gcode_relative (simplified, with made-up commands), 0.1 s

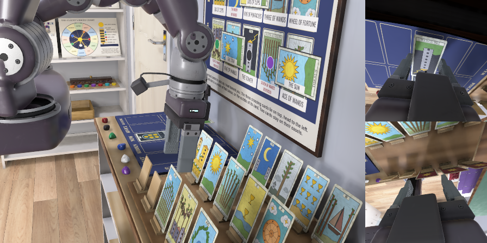R 332 -275 171, -12 0 -99, -2 -100 0, 76. L 559 200 66, -1 -1 -100, -2 -100 1, 70. Base. Camera 109 -901 481, 33 88 -34, 94 -34 2

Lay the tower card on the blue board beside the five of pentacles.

T1 G91 G1 X-0.3 Y-0.1 Z-5.9 A0.5 B-0.5 C0.0 S75.8
T2 G91 G1 X-0.2 Y0.0 Z-7.9 A0.0 B0.0 C0.0 S67.8
